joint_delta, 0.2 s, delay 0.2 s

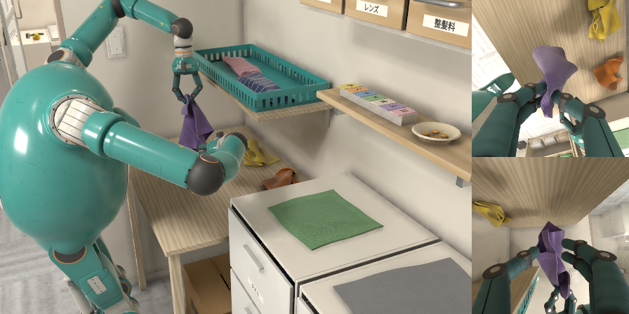R joints 60 59 -65 106 129 -34 -156, 418 -14 186, 0 90 -43, -100 0 1, 33, tips 0 -25 145, 12 25 146, -12 25 147. L joints 124 66 -102 112 -60 71 35, 399 137 315, -1 -10 -99, 89 -45 4, 1, tips 0 8 143, 12 -10 146, -12 -9 145. Torso joints 484. Base. Camera -68 -1414 868, 34 83 -43, 92 -39 -3

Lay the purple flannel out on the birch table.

R450468556478489475484499t500500501i500499501m500500501 L493502512502492506427499t500489496i500510496m500509496 B500500500
